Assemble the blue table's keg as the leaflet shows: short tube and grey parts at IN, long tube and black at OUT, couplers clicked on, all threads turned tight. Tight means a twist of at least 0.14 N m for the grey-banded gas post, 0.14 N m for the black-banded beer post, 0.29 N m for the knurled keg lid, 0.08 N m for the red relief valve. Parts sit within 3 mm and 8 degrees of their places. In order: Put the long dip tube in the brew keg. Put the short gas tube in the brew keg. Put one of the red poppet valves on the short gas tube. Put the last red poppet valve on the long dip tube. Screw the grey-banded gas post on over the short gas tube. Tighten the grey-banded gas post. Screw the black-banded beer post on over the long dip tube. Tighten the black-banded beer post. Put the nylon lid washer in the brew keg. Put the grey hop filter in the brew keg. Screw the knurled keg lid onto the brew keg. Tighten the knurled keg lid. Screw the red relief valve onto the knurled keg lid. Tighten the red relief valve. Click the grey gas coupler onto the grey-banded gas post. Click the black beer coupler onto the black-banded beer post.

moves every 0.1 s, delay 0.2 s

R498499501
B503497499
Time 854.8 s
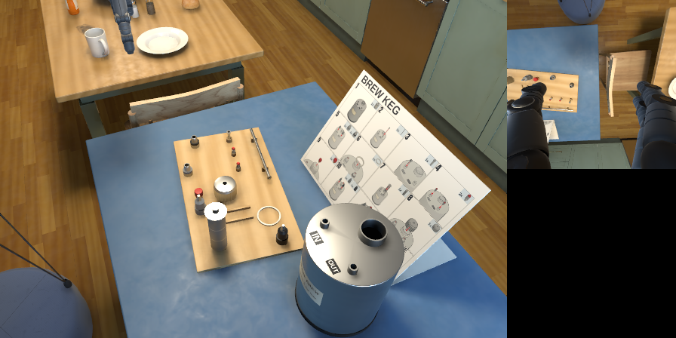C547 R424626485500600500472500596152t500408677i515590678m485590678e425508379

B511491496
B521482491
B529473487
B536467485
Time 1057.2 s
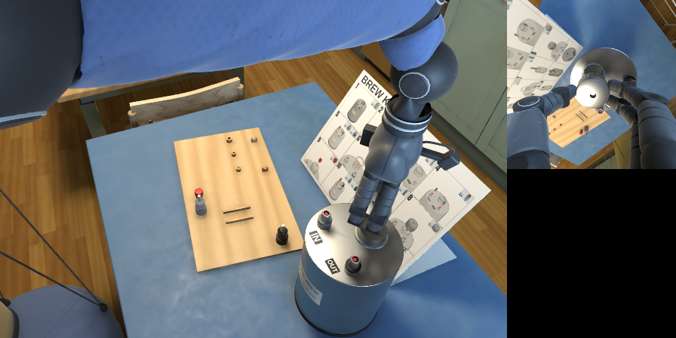C547 R554639358500600501450501413050t500464676i515536678m485536678e464522297

R502499498499500500500
R502500498
R502501500
R501502500
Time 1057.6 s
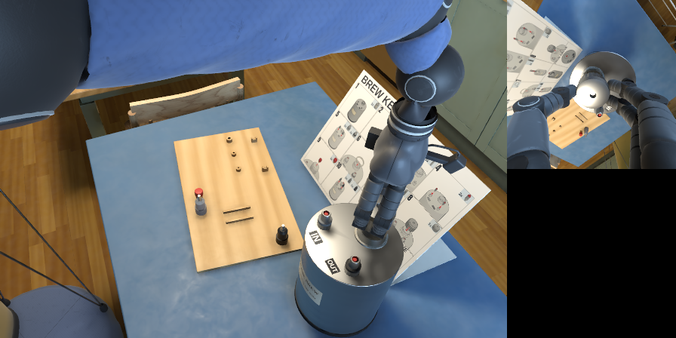C547 R555639357500600500450500413050t500464676i515536678m485536678e464522298

R499502500
R498502500
R498501501
R498501501
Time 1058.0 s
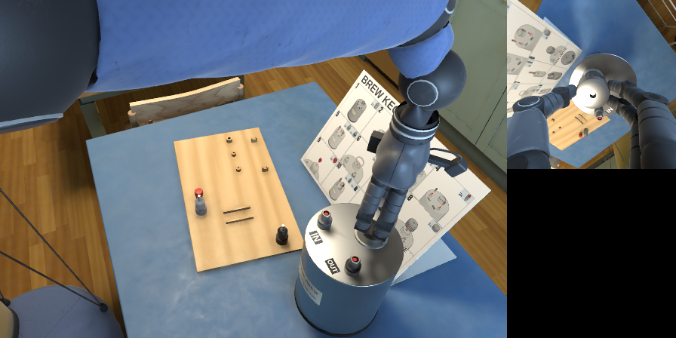C547 R556641356500600500450500413050t500464676i515536678m485536678e465523298

R498501501
R499501501
R499501501
R498501501
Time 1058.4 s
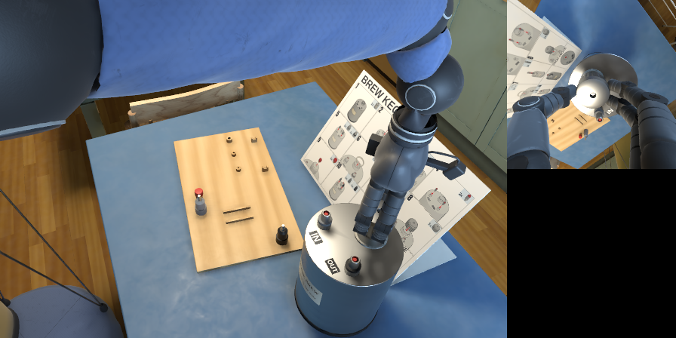C547 R556642356500600500450500413050t500464676i515536678m485536678e465524298

R498501501e504511499
R499501501e505514498
R499501500e505514499
R498501501e505513500
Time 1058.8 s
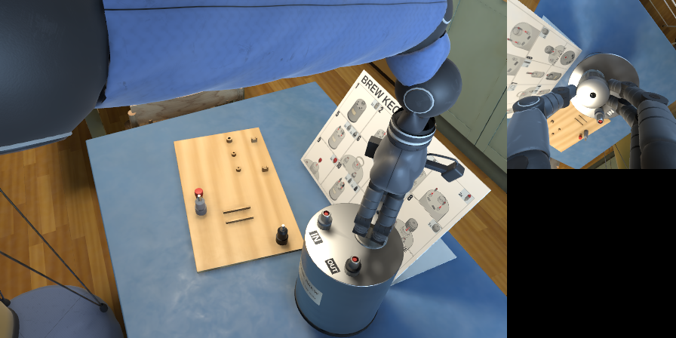C547 R556644356500600500450500413050t500464676i515536678m485536678e466526297

R498502501e504510502
R499501501e503506504
R498501501
R498500501
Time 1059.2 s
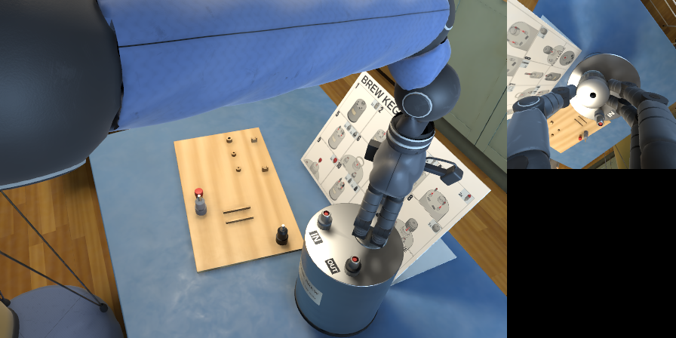C547 R556645356500600500450500413050t500464676i515536678m485536678e467529296

R498501501
R499501501
R499502501
R498501501
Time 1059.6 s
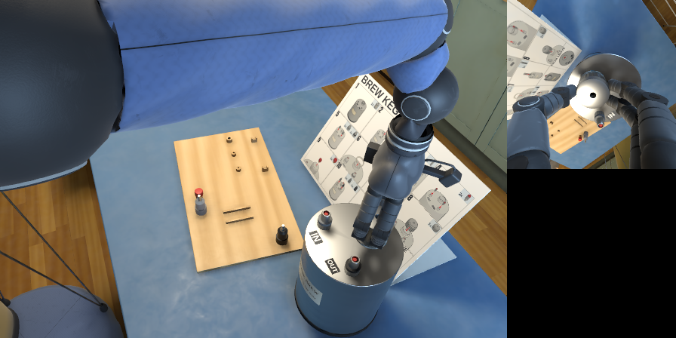C547 R556646356500600500450500413050t500464676i515536678m485536678e467530296

R498501501
R498501501
R498498501
hold
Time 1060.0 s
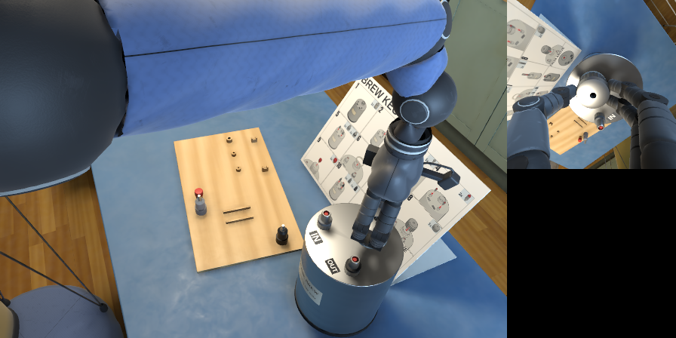C547 R556648356500600500450500413050t500464676i515536678m485536678e467530296

R499498501
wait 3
R499498501500507500500
R499499501500517500500t500517496i500486497m500486497
R499499501501532500500t500515497i500487498m500488498
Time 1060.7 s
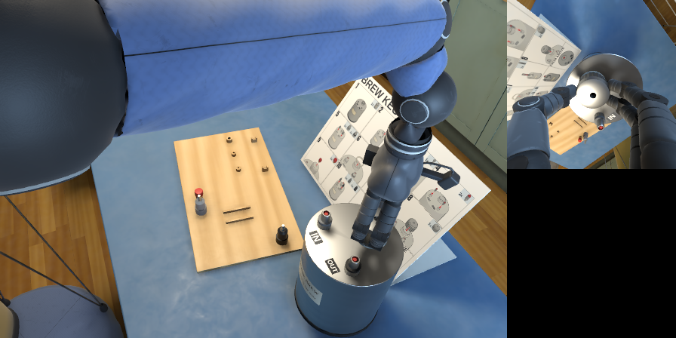C547 R556648356500600500449500414050t500464676i515536678m485536678e467530296

R499499500500545500500t500513497i500489498m500489498
R499499500500551500500t500512497m500490498
R499499500500551500500t500511497i500490498
R499499500500550500500m500491498e504516498
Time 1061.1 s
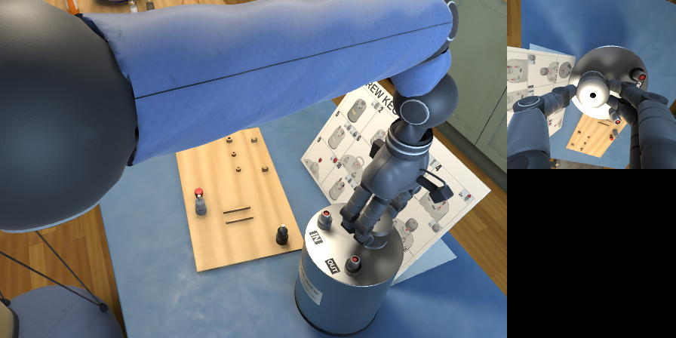C547 R556648356500600500409500460050t500463676i515536678m485536678e469537293

R499499500500550500500i500491498
R498499500499550500500t500511498
R498499500500550500500
R498499500500550500500e503514498
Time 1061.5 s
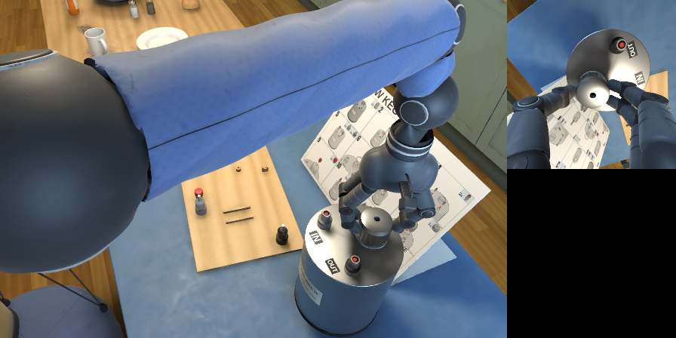C547 R556648356500600500403500524051t500463676i515536678m485536678e469541291

R497498499500550500500t500510498
R497499500500550500500
R497499500500549500500
R497499500500549500500e504510504
